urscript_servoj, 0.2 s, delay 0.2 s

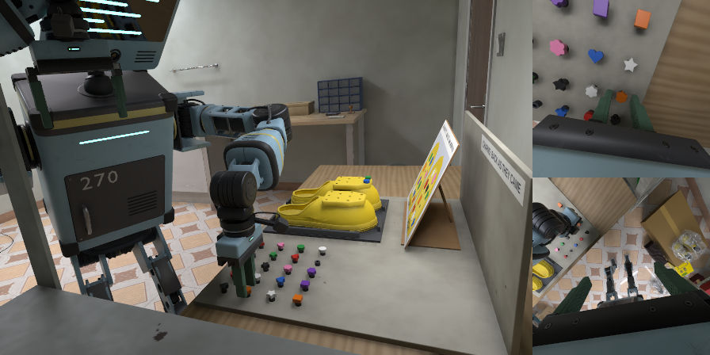R joints 140 25 -72 95 -63 115 -101, 419 -107 407, 0 0 -100, 0 -100 0, 110. L joints 113 19 -103 80 -89 76 -90, 555 86 37, 0 -1 -100, 48 -88 1, 32. Torso joints 422. Base. Camera 1091 -239 440, -77 58 -28, 62 78 -10
servoj([2.4374, 0.4450, -1.2545, 1.6533, -1.1019, 2.0044, -1.7646]) # right
rq_move(0) # right
servoj([1.9785, 0.3339, -1.8040, 1.3974, -1.5572, 1.3195, -1.5753]) # left
rq_move(182) # left
set_torso([0.422])
set_base([0.000, 0.000, 0.0000])

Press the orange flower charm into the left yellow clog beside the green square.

servoj([1.9797, 0.3344, -1.8032, 1.3978, -1.5562, 1.3209, -1.5753]) # left
rq_move(255) # left
